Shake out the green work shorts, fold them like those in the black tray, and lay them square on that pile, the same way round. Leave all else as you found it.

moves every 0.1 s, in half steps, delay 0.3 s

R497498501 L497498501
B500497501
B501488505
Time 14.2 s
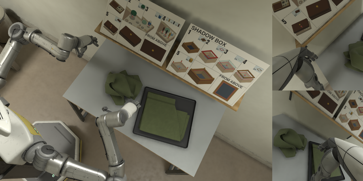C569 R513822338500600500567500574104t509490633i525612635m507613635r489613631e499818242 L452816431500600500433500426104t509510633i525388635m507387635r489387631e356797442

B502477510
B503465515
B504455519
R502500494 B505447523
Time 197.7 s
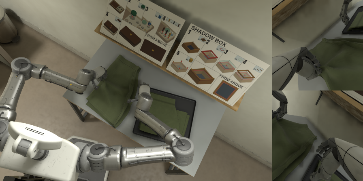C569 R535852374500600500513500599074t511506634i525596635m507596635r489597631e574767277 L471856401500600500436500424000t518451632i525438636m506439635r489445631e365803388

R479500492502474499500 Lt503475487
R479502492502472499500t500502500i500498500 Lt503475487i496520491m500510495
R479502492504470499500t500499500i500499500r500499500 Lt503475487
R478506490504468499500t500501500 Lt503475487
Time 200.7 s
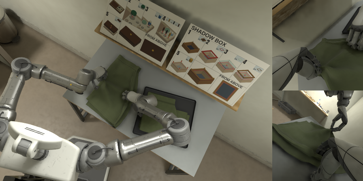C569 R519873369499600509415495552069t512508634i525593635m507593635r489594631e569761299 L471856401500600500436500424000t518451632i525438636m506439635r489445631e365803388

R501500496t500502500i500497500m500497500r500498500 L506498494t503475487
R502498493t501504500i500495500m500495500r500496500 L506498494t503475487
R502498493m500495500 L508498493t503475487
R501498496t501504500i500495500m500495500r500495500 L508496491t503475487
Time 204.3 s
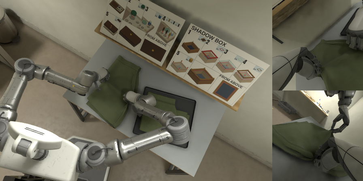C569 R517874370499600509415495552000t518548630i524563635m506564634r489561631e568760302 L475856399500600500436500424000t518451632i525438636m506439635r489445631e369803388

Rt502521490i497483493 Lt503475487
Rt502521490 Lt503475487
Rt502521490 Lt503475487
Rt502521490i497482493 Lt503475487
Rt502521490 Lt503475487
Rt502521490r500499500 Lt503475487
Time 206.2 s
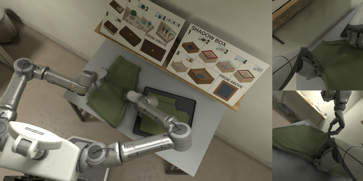C569 R518867369494599514415487551000t518548631i524563635m507561634r489557631e572762291 L475854399502600502436502424000t518451632i525438636m506439635r489445631e368803388

R501470496509502510500t502522489 L497490497503500497500t503475487
R501470496509500508500t502522489 L497490497t503475487
R501470497509500508500t502522489 L497492497t503475487
R502472499509500510500t502522489 L496490499503500497500t503475487
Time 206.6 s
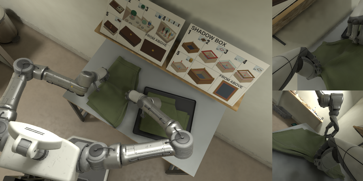C569 R519861369488597520416479551000t518548631i524563635m507561634r489557631e573764285 L475853399503600503436505424000t518451632i525438636m506439635r489445631e367803388

R502474499509500508500t502522489 L497490499t503475487
R501476497506500506500t502522489 L497492497t503475487
R499478498506500506500t502522489 L497492497502500499500t503475487
R497486499t502522489 Lt503475487
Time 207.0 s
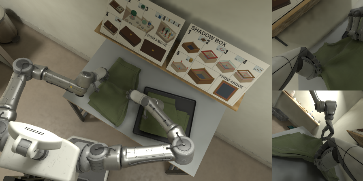C569 R519856369482595526418471549000t518548631i524563636m507561634r489557631e574765278 L475852398505600506436507424000t518451632i525438636m506439635r489445631e367803388

R497494499t502522489 Lt503475487
Rt502522489 Lt503475487
Rt502522489 Lt503475487
Rt502522489 Lt503475487
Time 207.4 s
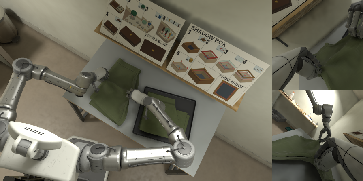C569 R520852369479593530419466548000t518548631i524563636m507562634r489557631e574766275 L475851398505600506436508424000t518451632i525438636m506439635r489445631e366803388

Rt502522489 Lt503475487
R499494498t502522489 L497496499t503475487
R499488498t502522489e499490504 L497488499t503475487e503488501
R497476499t502522489e500478506 L497476499t503475487e503476501
R497462499t502522489e499468504 L497464499t503475487e502466499
R497454497t502522489e501460502 L497454497t503475487e502458499
R497446497t502522489i498480492e501454502 L497446497t503475487e503450501
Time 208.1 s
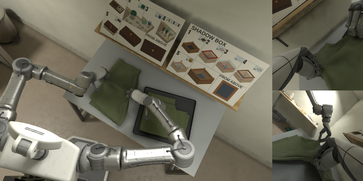C569 R520851369479593530419466548000t518548631i524563636m507562634r489557631e574765275 L475850398505600506436508424000t518451632i525438636m506439635r489445631e366802388

R497444499t502522489e501454502 L497444499t503475487e503450501
R497446499t502522489e501456502 L497446499t503475487e503452501
R497452499t502522489m499492497e501458502 L497452499t503475487e503456501
R497458499t502523489e499462504 L497458499t503475487e502460499
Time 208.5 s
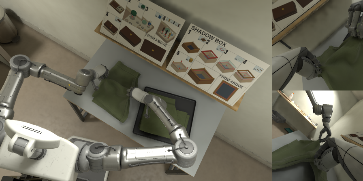C569 R520842369479593530419466548000t518548631i524563636m507561634r489557631e574756275 L475841398505600506436508424000t518451632i525438636m506439635r489445631e366793388

R497456499t502523489e501462504 L497456499t503475487e502458499
R497452499t502523489i497480492r500499500e501460504 L499454498t503475487e502456499
R497452497t502523489e501458504 L497452497t503475487e502456499
R497452497t502523489e499456504 L497452497t503475487e502454499
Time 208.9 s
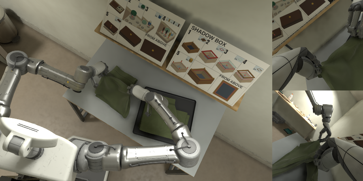C569 R520832369479593530419466548000t518548631i524563636m506560634r489557631e574746275 L475831398505600506436508424000t518451632i525438636m506439635r489445631e366783389

R497450499t502523488i498479491r500499500e499456504 L497450499t503475487e503454501
R497456499t502523488i498478491m500493496e499464504 L497458499t503475487e503460501
R497464499t502523488e501470504 L497464499t503475487e502466499
R497464499t502523488e502468506 L497462499t503475487e502464499
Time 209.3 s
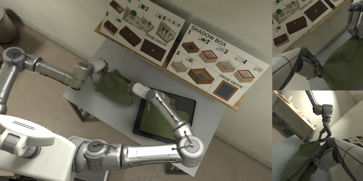C569 R520821369479593530419466548000t518548632i524563636m506560634r489556631e574734275 L475820398505600506436508424000t518451632i525438636m506439635r489445631e367771389

R497464497t502523489m500492497e500466506 L497464499t503475487e502464499
R497472497t502523489i494481492e501474508 L497474497t503475487e501470497
Rt502524489e502488506 L497486497t503475487e499486498
Rt502524488i494480491r500499500 Lt503475487e502496499
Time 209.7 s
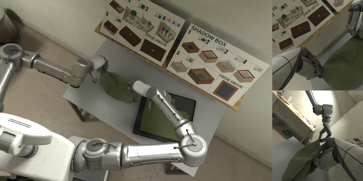C569 R520814370479593530419466548000t518549632i528561636m506560634r489556631e574728275 L475813398505600506436508424000t518451632i525438636m506439635r489445631e367765389

Rt502524488m500491496 Lt503475487
Rt502524488 Lt503475487
R497494497t502524488r500499500 Lt503475487
R497494497t502524488i492481492 Lt503475487
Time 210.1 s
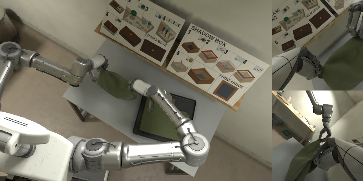C569 R520811369479593530419466548000t518549632i528562636m506560635r489556631e574724275 L475810398505600506436508424000t518451632i525438636m506439635r489445631e367762388

Rt502524488 Lt503475487
Rt502524488i493480492 Lt503475487
Rt502524487i496478491 Lt503475487
Rt503525487 Lt503475487
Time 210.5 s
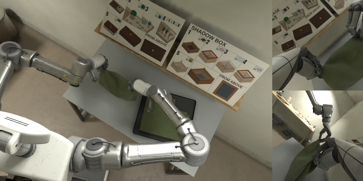C569 R520811369479593530419466548000t519549632i528561636m506559635r489554631e574724275 L475810398505600506436508424000t518451632i525438636m506439635r489445631e367762388

Rt503525487 Lt503475487
Rt503525487 Lt503475487
Rt503525487 Lt503475487
Rt503525487 Lt503475487
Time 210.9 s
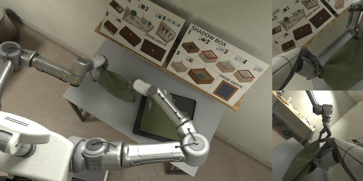C569 R520811369479593530419466548000t518549632i519562636m505557634r489554631e574724275 L475810398505600506436508424000t518451632i525438636m506439635r489445631e367762388

Rt503525487 Lt503475487
Rt503525487 Lt503475487
Rt503525487 Lt503475487
Rt503525487 Lt503475487
